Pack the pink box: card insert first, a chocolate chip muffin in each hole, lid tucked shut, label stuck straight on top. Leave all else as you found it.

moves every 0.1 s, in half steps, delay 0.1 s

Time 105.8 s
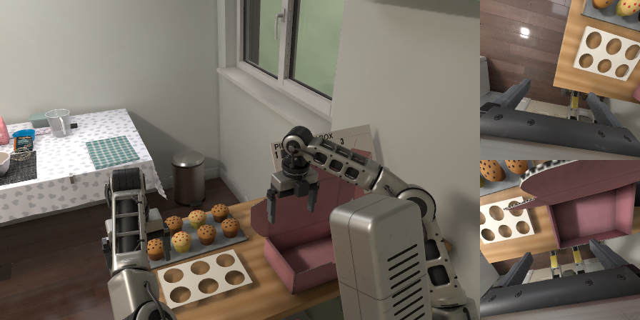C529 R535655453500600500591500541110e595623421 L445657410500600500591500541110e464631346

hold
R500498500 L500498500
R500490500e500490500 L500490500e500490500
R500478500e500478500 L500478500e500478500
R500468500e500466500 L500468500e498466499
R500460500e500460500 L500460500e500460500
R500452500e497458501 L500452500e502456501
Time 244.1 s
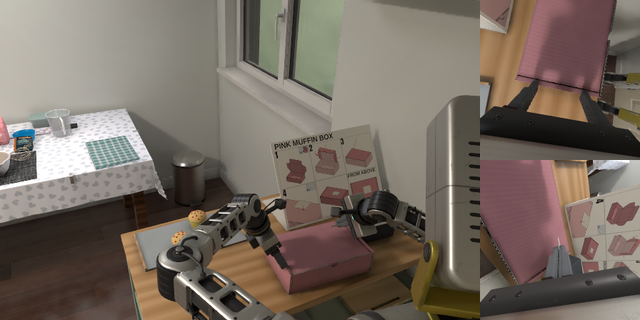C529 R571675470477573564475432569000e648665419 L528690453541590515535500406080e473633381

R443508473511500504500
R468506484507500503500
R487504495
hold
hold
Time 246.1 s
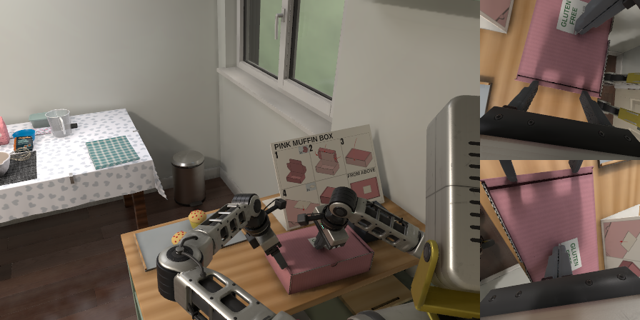C529 R558689462488594533468465588004e628664421 L528690453541590515535500406080e473633381

R497498507
R497498507500500500505
R497498507
R499498504
R500498502
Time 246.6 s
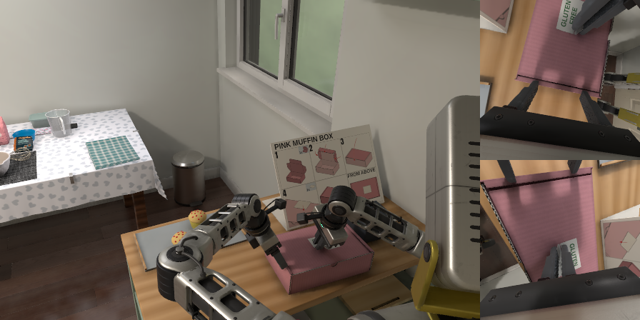C529 R558688462488594532467466588007e627664421 L528690453541590515535500406080e473633381

R502490500
R503480495
R503476493
R503478493
R502488498
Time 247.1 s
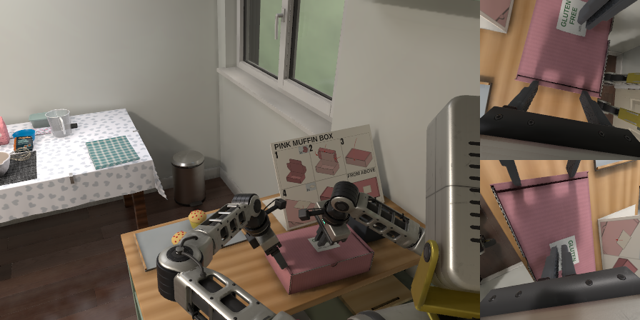C529 R559684461488594532468466588007e627662422 L528690453541590515535500406080e473633381

hold
hold
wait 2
R495506513500500500503
R491510526498500498492
R488512537
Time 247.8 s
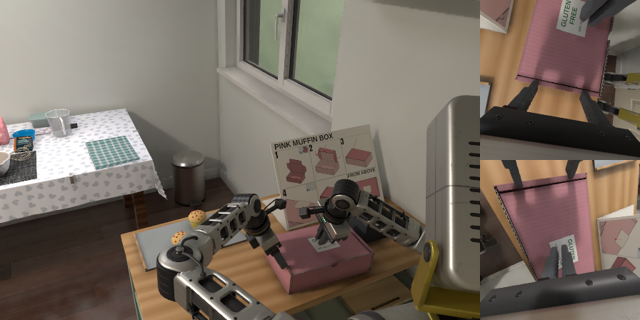C529 R558683461488594532468466588011e627662423 L528690453541590515535500406080e473633381

R486516542496500499500
R486520542
R488522537498500498500
R491524524
R496522511
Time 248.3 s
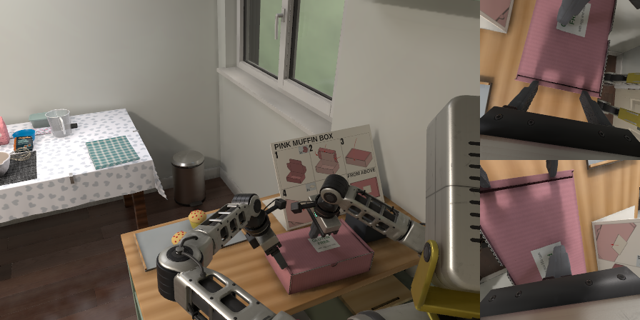C529 R555686470489595530467469589000e621658423 L528690453541590515535500406080e473633381

R504514489
R512506471
R515506458
R519506457
R527504472
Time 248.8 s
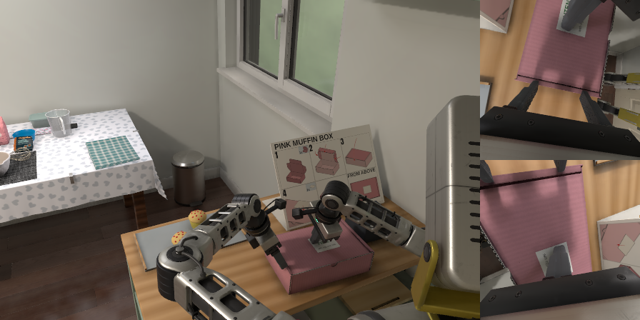C529 R556690468490595530467468589000e624662422 L528690453541590515535500406080e473633381

R534504495
R519504522
R499502543
R487502554
R486502550
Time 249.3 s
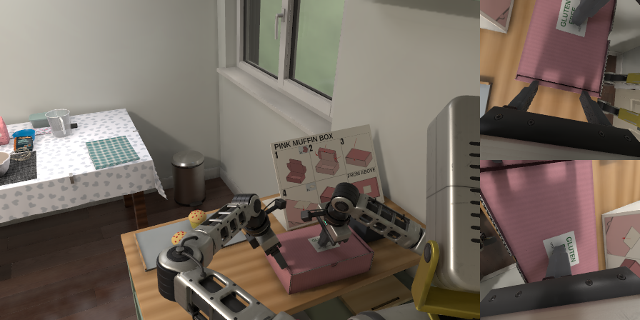C529 R562690465490595529467469589000e628662422 L528690453541590516535500406080e473633381

R506504538
R527504521
R533504493
R526504468
R519506455
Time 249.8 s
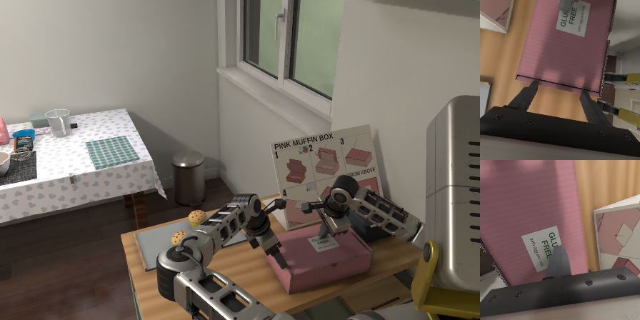C529 R563689474490595529467469589000e629661423 L528690454541590516535500406080e473633381

R520506459
R524504487
R526504515
R512502538
R494502550
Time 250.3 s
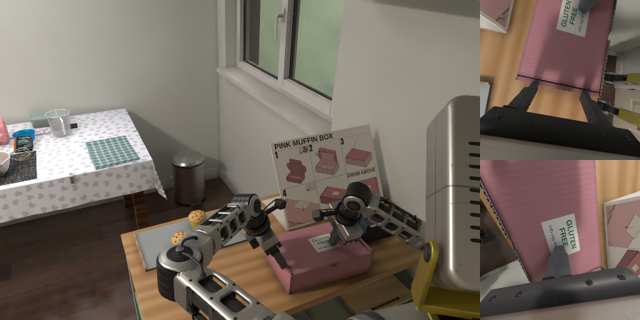C529 R570690467489595529467469589000e636664421 L528690454541590516535500406080e473633381

R484502550
R483502545
R490502529 L500524498
hold
hold
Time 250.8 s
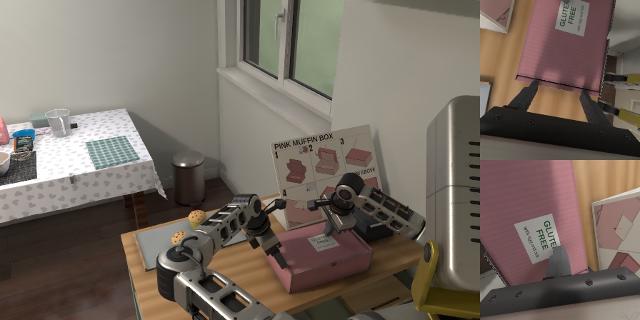C529 R568689477490595529467469589000e631660424 L528690454541590516535500406080e473633381

hold
R497504505
R495506505500498500500
R500508492
R509508474
R515508456498498500500
R514510452
